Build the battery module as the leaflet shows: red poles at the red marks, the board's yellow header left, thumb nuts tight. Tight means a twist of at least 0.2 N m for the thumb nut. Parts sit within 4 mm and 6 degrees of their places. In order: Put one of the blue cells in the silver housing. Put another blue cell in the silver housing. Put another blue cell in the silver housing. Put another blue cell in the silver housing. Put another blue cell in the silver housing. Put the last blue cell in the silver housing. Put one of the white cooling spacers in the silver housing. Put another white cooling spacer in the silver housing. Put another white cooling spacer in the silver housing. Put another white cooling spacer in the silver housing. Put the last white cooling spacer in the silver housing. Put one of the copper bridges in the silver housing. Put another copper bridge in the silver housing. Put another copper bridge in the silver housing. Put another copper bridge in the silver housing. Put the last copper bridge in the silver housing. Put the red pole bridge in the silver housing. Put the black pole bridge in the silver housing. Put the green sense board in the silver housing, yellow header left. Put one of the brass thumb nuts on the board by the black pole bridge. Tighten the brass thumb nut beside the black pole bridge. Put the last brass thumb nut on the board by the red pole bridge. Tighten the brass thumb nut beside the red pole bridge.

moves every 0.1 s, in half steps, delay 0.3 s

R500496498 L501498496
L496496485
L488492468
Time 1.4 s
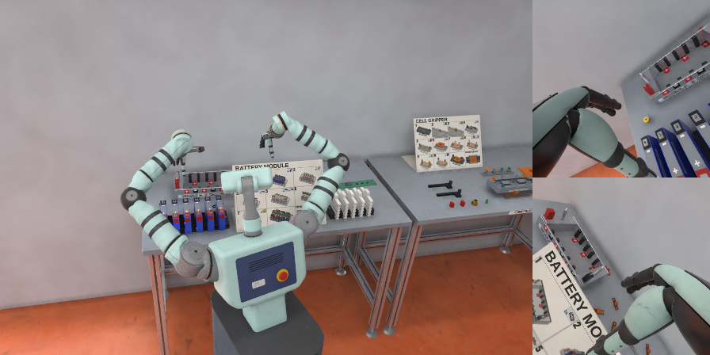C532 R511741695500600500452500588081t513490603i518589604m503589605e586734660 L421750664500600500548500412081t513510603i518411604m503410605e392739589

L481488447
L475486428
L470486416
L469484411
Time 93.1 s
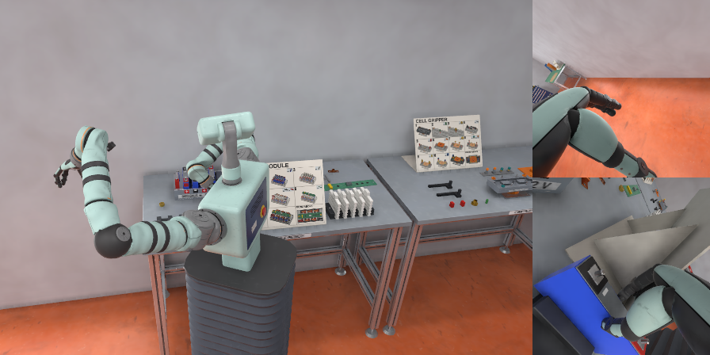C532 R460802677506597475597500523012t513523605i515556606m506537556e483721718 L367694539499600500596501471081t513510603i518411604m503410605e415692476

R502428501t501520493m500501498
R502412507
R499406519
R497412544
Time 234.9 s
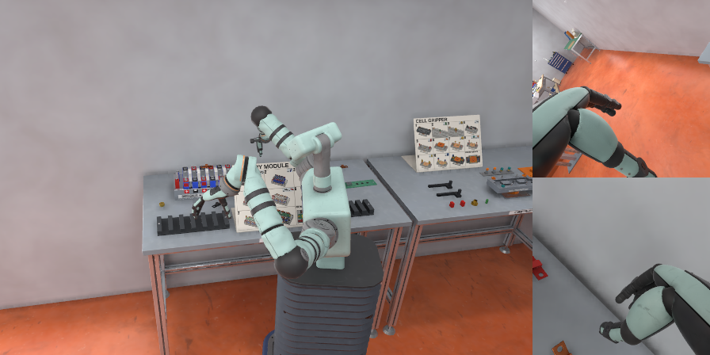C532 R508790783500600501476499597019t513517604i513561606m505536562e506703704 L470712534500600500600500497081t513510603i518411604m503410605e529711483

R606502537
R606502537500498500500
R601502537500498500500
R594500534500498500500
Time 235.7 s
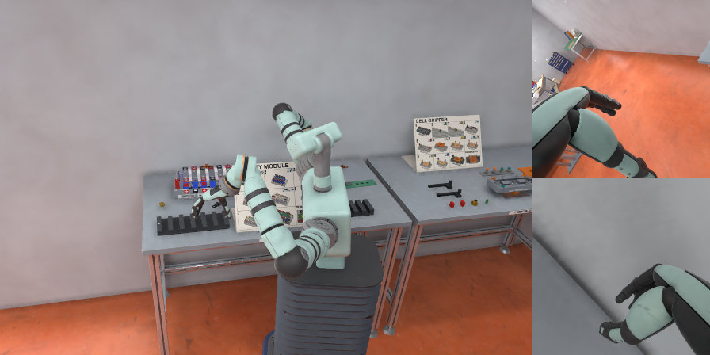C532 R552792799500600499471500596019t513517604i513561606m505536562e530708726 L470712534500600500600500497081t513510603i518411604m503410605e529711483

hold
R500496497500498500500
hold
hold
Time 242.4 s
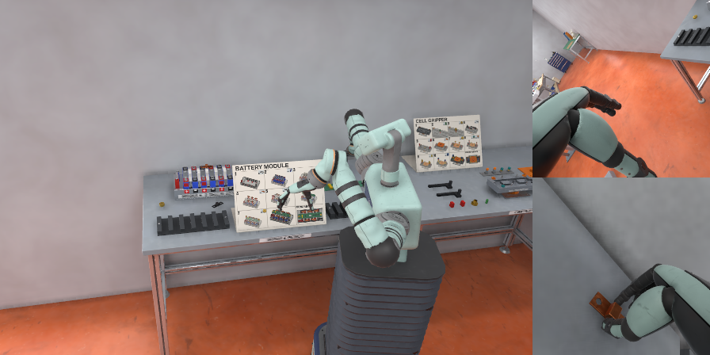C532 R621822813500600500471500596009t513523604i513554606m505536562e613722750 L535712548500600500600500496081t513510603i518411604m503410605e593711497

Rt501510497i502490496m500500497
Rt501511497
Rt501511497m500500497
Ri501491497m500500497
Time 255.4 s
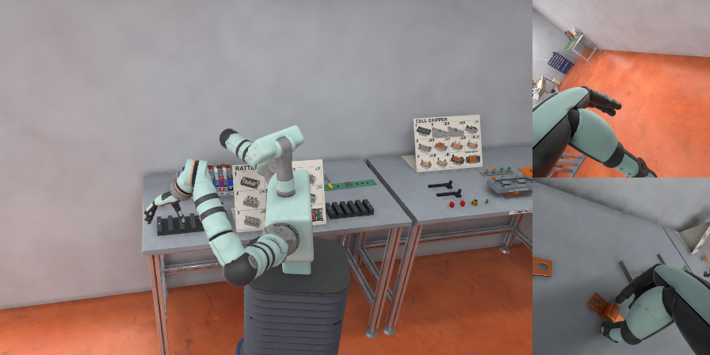C532 R534822757500600500579500562018t512518604i513560605m505537562e470734708 L437712525500600500600500497081t513510603i518411604m503410605e495711475

Rt500502500i500497500
Rt500504500i500495500
Rt500504500i500495500
Rt500504500i500495500
Rt500504500i500495500
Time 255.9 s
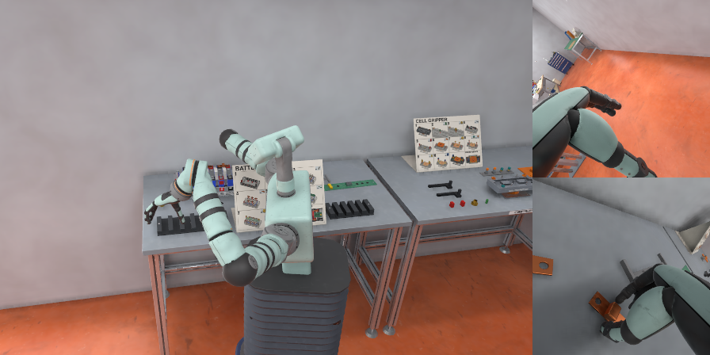C532 R533822757500600500579500562015t513520604i513558605m505537562e470734708 L437712525500600500600500497081t513510603i518411604m503410605e495711475

Ri500495500
Rt500503500
Rt500501500i500496499
Rt501506498i501493497m500500498
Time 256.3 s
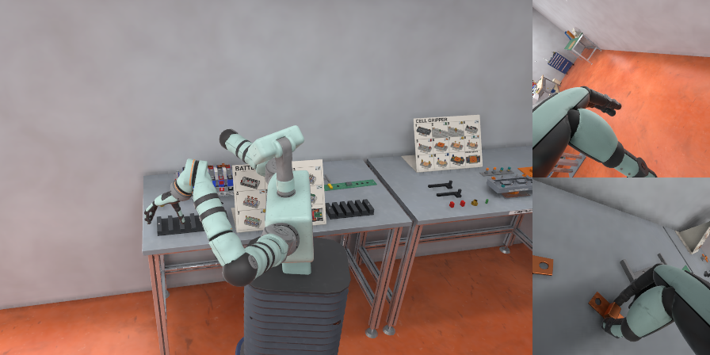C532 R533822757500600500579500562009t513523604i513554606m505537562e470734708 L437712525500600500600500497081t513510603i518411604m503410605e495711475

Rt501510497i502489496m500500497
Rt501511497
Rm500500497
Rm500500497
hold
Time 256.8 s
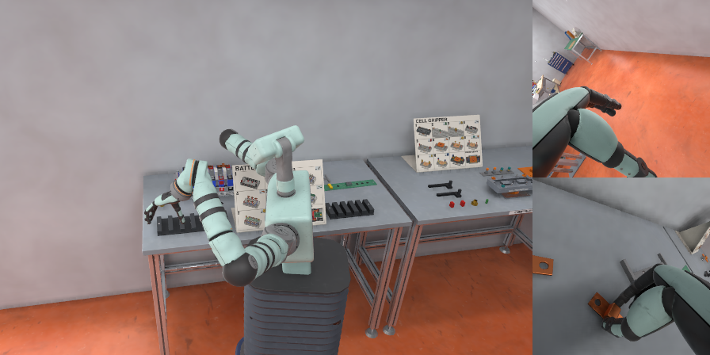C532 R533822757500600500579500562008t513524604i513552605m505537560e470734708 L437712525500600500600500497081t513510603i518411604m503410605e495711475

Rm500500497
R503494500
R503480500
R501464498m500500498
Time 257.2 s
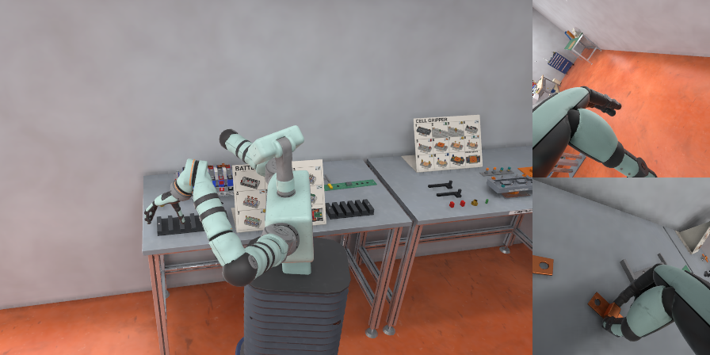C532 R533822757500600500579500562008t513524604i513552605m505537557e470734708 L437712525500600500600500497081t513510603i518411604m503410605e495711475

R501450498
R503444500
R503450500m500501498
R501460498
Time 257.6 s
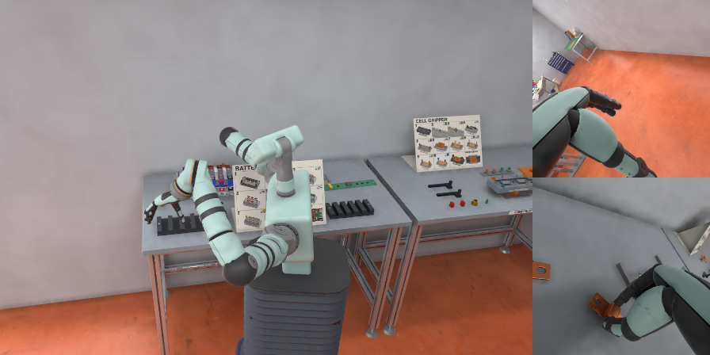C532 R533817757500600500579500562008t513524604i513552605m505537555e470727707 L437712525500600499600500497081t513510603i518411604m503410605e495711475

R503476500
hold
hold
hold
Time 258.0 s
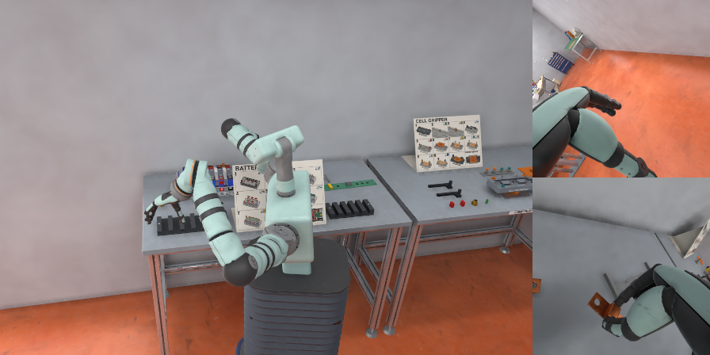C532 R533807757500600500579500562008t513524604i513552605m505538553e472719705 L437712525500600500600500497081t513510603i518411604m503410605e495711475

hold
B500500501
B497500510
B491499527
B486498543
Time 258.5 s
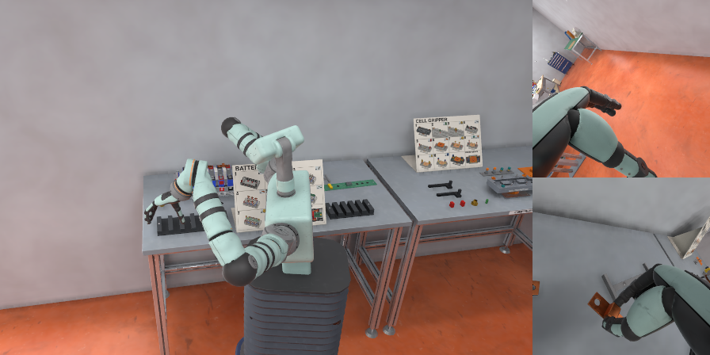C532 R533807757500600500579500562009t513524604i513552605m505538553e472719705 L437712525500600500600500497081t513510603i518411604m503410605e495711475

B483497554
B481497558
B482497555
B485497547
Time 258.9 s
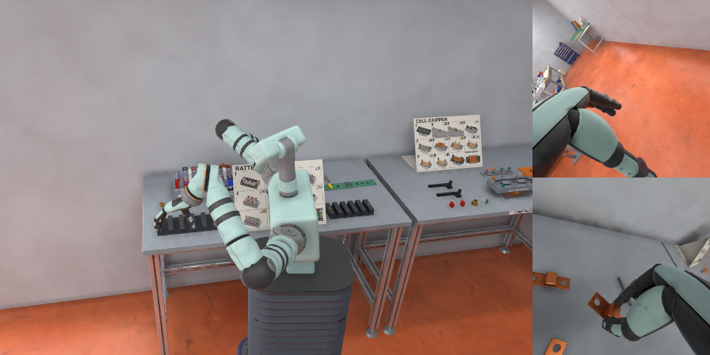C532 R519807756500600500570500571009t513524604i513552605m505538553e465719697 L452712514500600500600500509081t513510603i518411604m503410605e516711471

B490498532
B496500514
hold
hold
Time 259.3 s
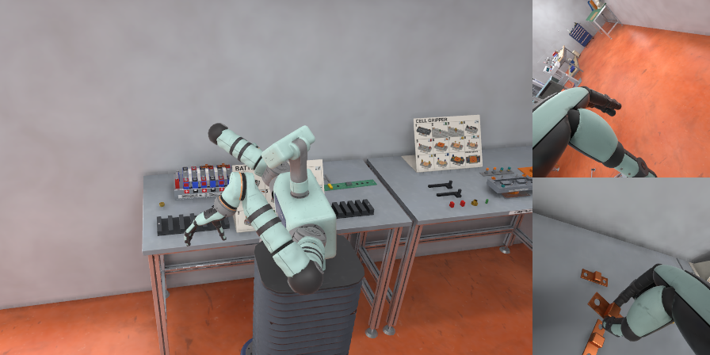C532 R504807753500600500560500580008t513524604i513552605m505538553e458719687 L471712504499600500597501523081t513510603i518411604m503410605e540711470

hold
hold
hold
hold
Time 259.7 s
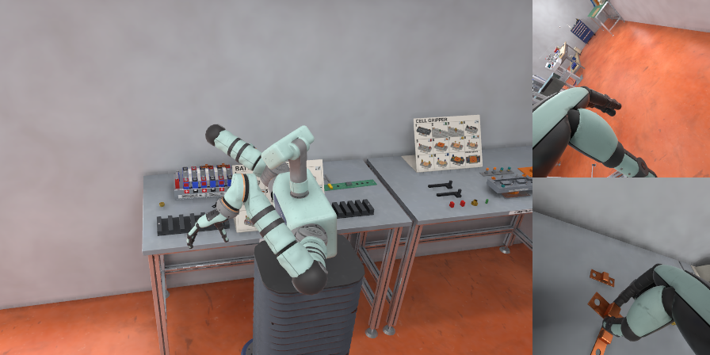C532 R503807752500600500559500580008t513524604i513552605m505538553e458719686 L471712503500600500597500523081t513510603i518411604m503410605e541711470

hold
hold
hold
R491480495500496500500
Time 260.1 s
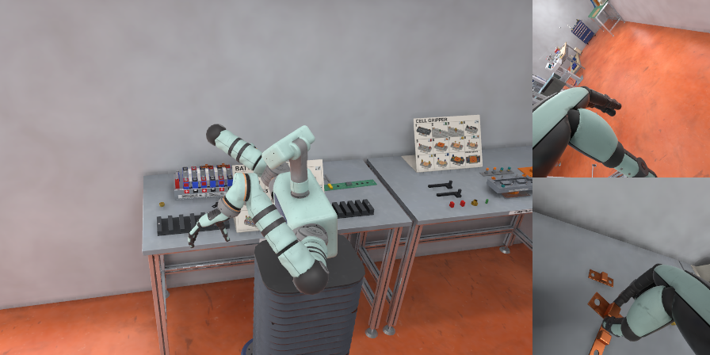C532 R503807753500600500559500580008t513524604i513552605m505538553e458719686 L471712503500600499597500523081t513510603i518411604m503410605e541711470

R480460491500492500500
R469444484500486500500
R459432479500478500500
R452420477500470500500
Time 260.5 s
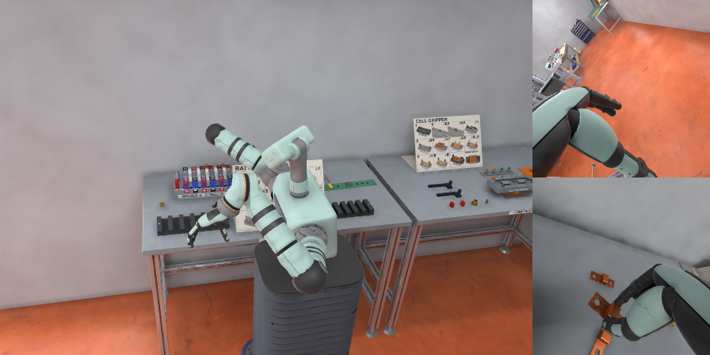C532 R501803752500600500557500582008t513524604i513552605m505538553e458715683 L471712503500600499597500523081t513510603i518411604m503410605e541711470

R445414475500466500500
R439418473500462500500
R430428470498458501500
R417458465498458501500t502511497e514468439
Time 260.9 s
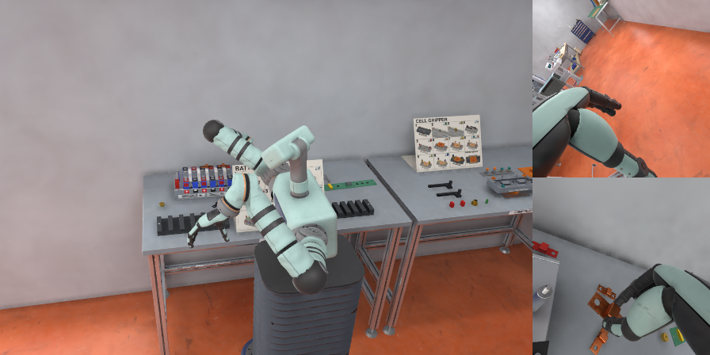C532 R489786747500600500538500592008t513524604i513552605m505538553e457705668 L471712503500600499597500523081t513510603i518411604m503410605e541711470

R410492463500458500500
R414524465500462500500
R421546467498466501500
R434554474498472501500
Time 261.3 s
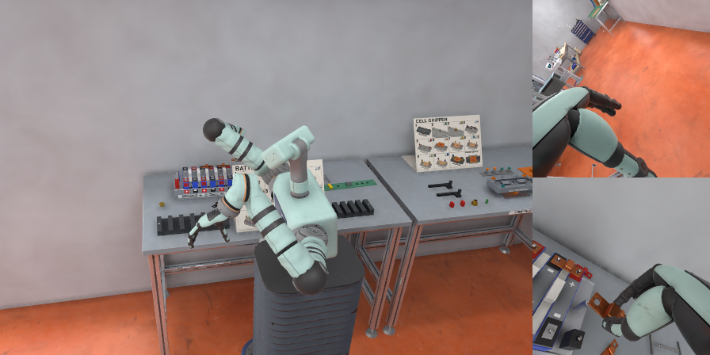C532 R471777739501600500507500600008t513524604i513552605m505538553e459698654 L471712503500600499597500523081t513510603i518411604m503410605e541711470

R448550481500480503500
R460540484500486503500
R471528487498490501500
R486514493
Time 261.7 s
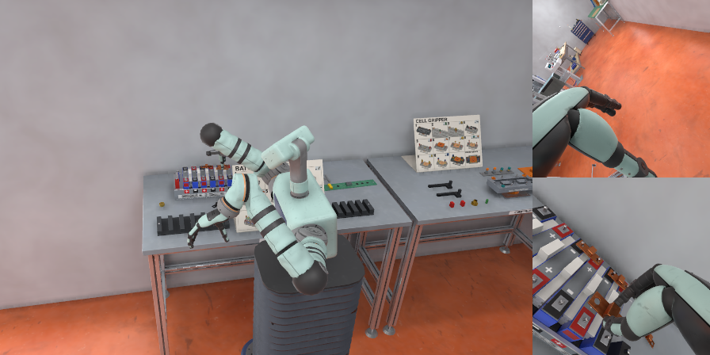C532 R455788734500600500485500599008t514524604i513552605m505538553e456704651 L471712503500600500597500523081t513510603i518411604m503410605e541711470

hold
hold
hold
hold
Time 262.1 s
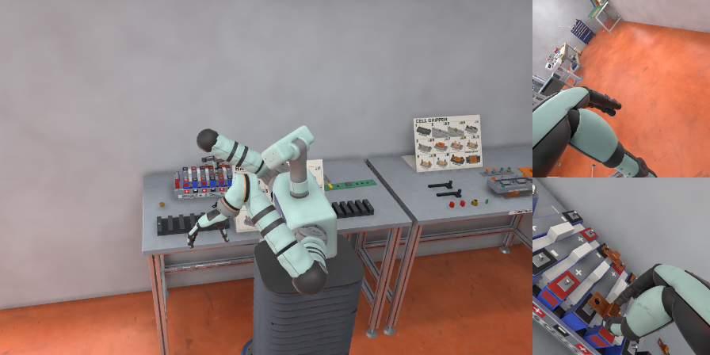C532 R451792732500600500481500598008t514524604i513552605m505538553e454707650 L471712503500600500597500523081t513510603i518411604m503410605e541711470

hold
R501498502
R503500503
hold
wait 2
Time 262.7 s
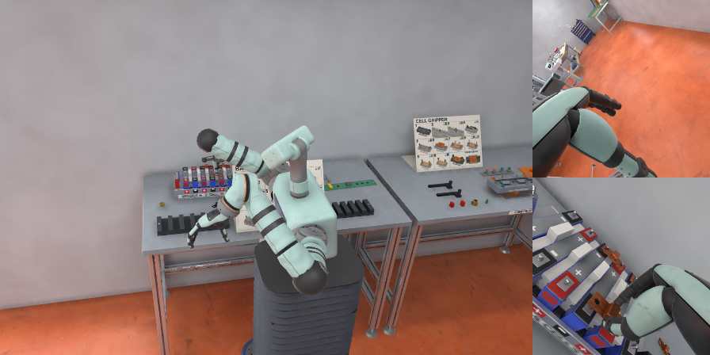C532 R451792732500600500481500598008t514524604i513552605m505538553e454707650 L471712503500600500597500523081t513510603i518411604m503410605e541711470

R504502499503492500500
R504506499504488502500
R503506500504492502500t500511497i501491498
R503506500501496502500
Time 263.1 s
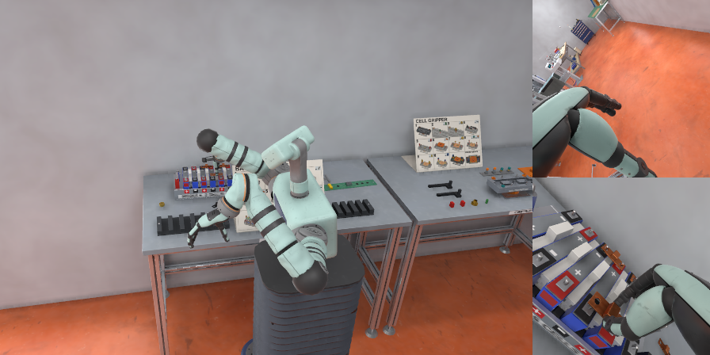C532 R451793732500600500479500598008t514524604i513552605m505538553e453709650 L471712503500600500597500523081t513510603i518411604m503410605e541711470

R503508500
R503508500
R503508500
R503506500
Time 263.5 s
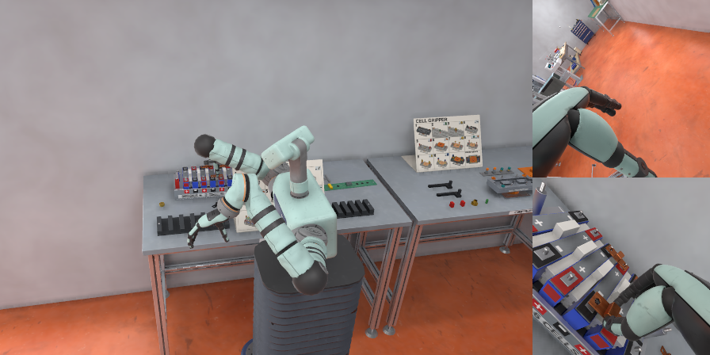C532 R452795732499600502475498597008t513525604i513553606m505538553e451713649 L471712503500600500597500523081t513510603i518411604m503410605e541711470

R501502502
hold
R503498500
hold
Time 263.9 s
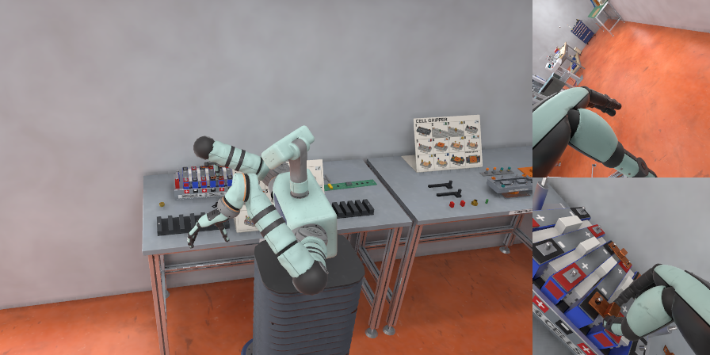C532 R451797732499600502475498597008t513525604i513553606m505538553e451715649 L471712503500600500597500523081t513510603i518411604m503410605e541711470

Rt500507498i501492497
Rt500502499i500497499
Rt500499500i500501500
Rt500499500i500502500
Rt500499500i500502500
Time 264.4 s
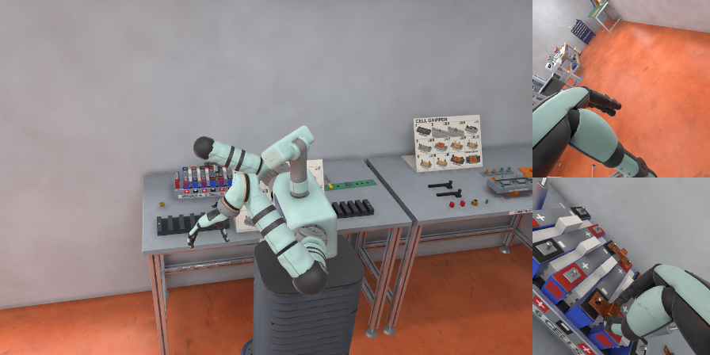C532 R452797732499600502475498597009t513524604i513553605m506538553e450715649 L471712503500600500597500523081t513510603i518411604m503410605e541711470

Rt500498500i500503500
Rt500494500i500507500m500500501
Ri500506500m500499505
Rt500496501
Rt500499501m500500505
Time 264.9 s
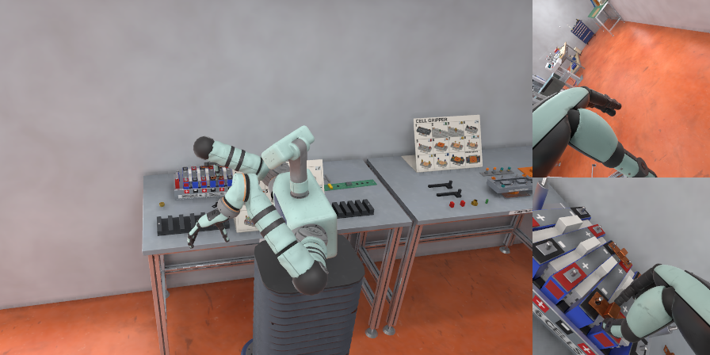C532 R452797732499600502475498597014t513521604i513557606m505538553e450715649 L471712503500600500597500523081t513510603i518411604m503410605e541711470

R503494500m500500505
R503474500t500501500m500500505
R508450504500498500500e520454499
R530434508500490500500i500499500e526444507
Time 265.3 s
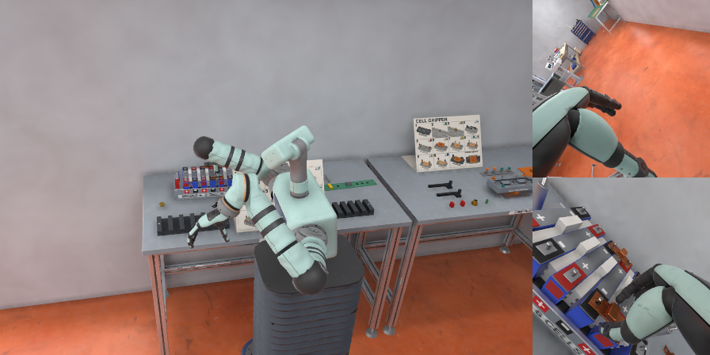C532 R452797732499600502475498597019t512518605i513561606m506537559e451715649 L471712503500600500597500523081t513510603i518411604m503410605e541711470

R557428515500484500500
R576430520500478500500
R587440524499474498500
R597462529499470498500
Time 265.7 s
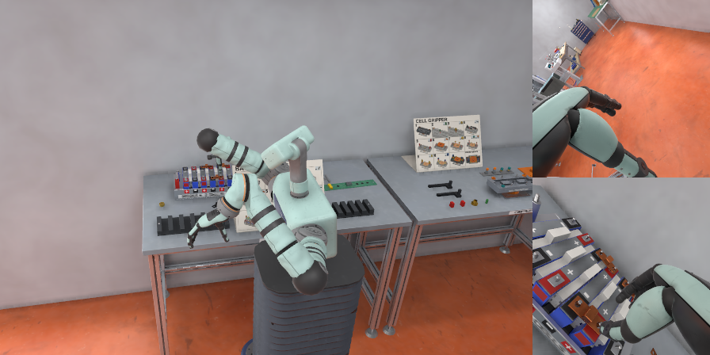C532 R458784733499600502468498595018t513518605i513561606m506537562e456704651 L471712503500600500597500523081t513510603i518411604m503410605e541711470

R601488530499468498500e535472596
R594522528499466498500e539488613
R587552526499466498500
R576572523500466500500
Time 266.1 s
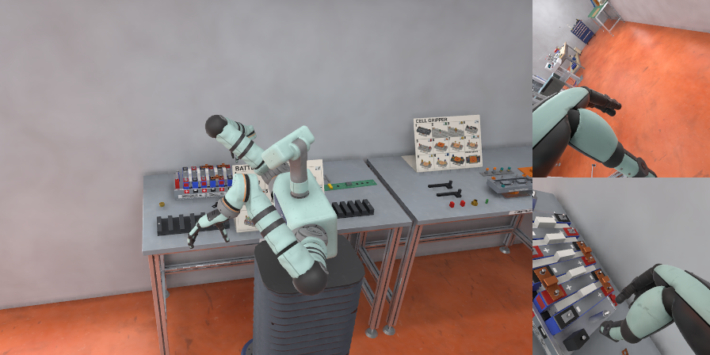C532 R479775739499600501447498585018t513518605i513560606m506537562e464695666 L471712503500600500597500523081t513510603i518411604m503410605e541711470

R565584519500466500500
R561586517500470497500
R558582514500474497500
R551574512500478500500
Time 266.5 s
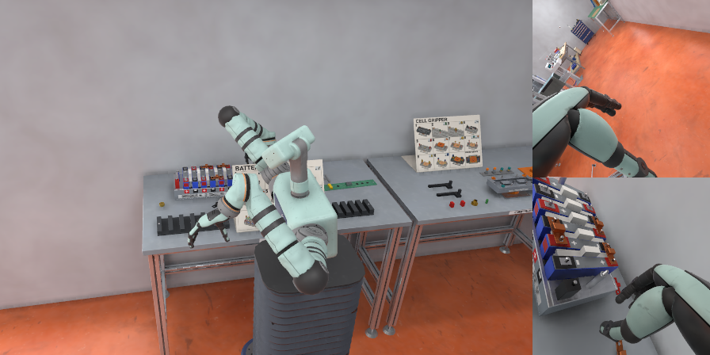C532 R496791744499600500426499568018t513518605i513560606m506537562e474701694 L471712503500600500597500523081t513510603i518411604m503410605e541711470

R545564510500482500500
R536550509500488500500
R528536508502494499500
R515518503502496499500
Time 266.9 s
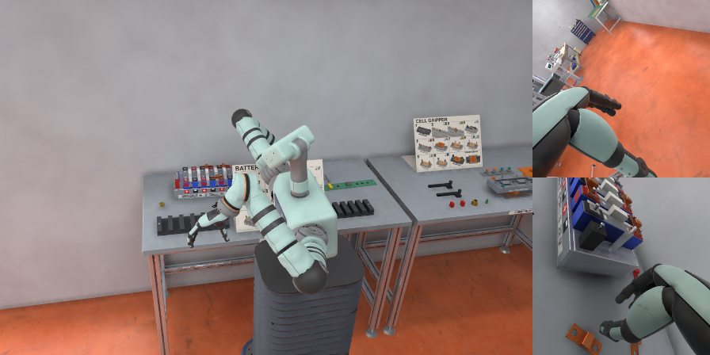C532 R507808746500600500416500553018t513518605i513560606m506537562e486712712 L471712503500600500597500523081t513510603i518411604m503410605e541711470

hold
hold
hold
hold
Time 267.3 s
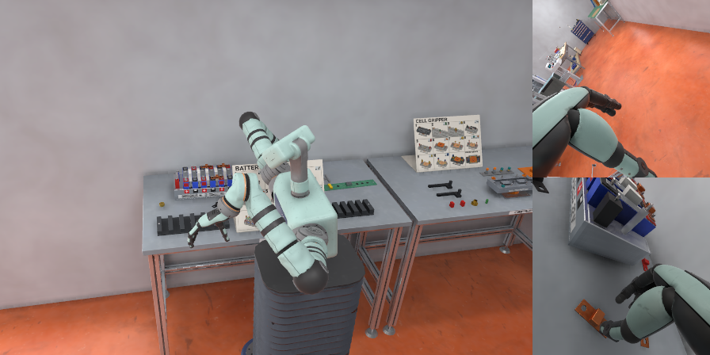C532 R510814747500600500413500550018t513518605i513560606m506537562e491716716 L471712503500600499597500523081t513510603i518411604m503410605e541711470

hold
R502508499
R503520497
R503524497
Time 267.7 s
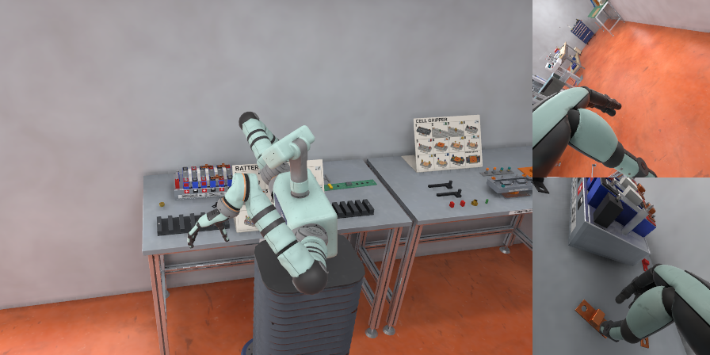C532 R510814747500600500414500550018t513518605i513560606m506537562e491716716 L471712503500600499597500523081t513510603i518411604m503410605e541711470

R502524499
R502522499
R502518499
R503510500
